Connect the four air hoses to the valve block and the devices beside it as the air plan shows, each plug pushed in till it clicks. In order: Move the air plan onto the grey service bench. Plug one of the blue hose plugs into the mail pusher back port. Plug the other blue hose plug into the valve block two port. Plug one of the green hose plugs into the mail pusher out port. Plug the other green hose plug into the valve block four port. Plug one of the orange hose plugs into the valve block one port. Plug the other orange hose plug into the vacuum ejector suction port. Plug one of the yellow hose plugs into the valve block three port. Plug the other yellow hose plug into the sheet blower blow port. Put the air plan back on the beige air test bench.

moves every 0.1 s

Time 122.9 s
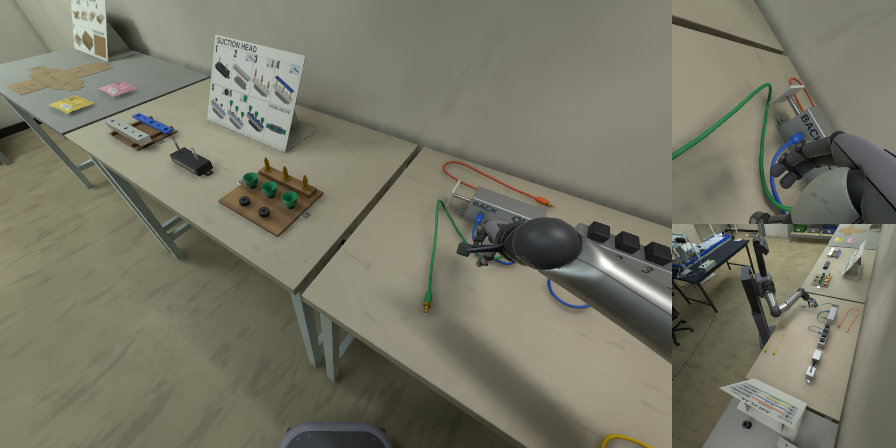C549 R573611328503600505526494597032t513517604i520561605m505562605r492534556e609574241 E500549

R478501491500465500500
R478501491500465500500
R478501490500465500500
R479501490500466500500
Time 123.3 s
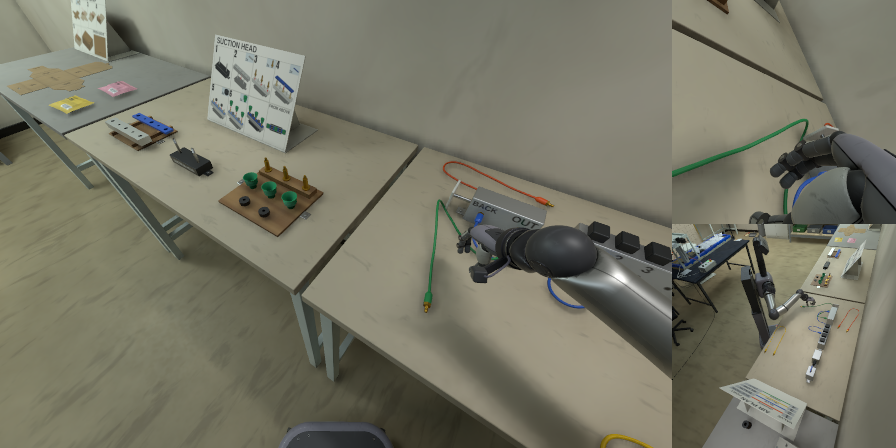C549 R566611325501600506487495599032t513517604i520561605m505562605r492534556e609579237 E500549

R479502491500466500500
R479502491500466499500
R479503491501465499500
R479504491501465499500
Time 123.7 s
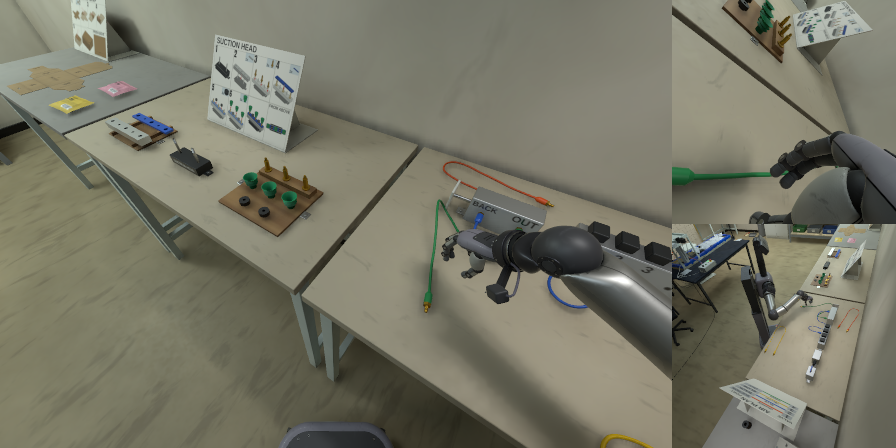C549 R560612322500600506451495587032t513517604i520561605m505562605r492534556e609580236 E500549

R479505491500465500500
R480505491500466500500
R480505491500466500500
R481506491501466500500
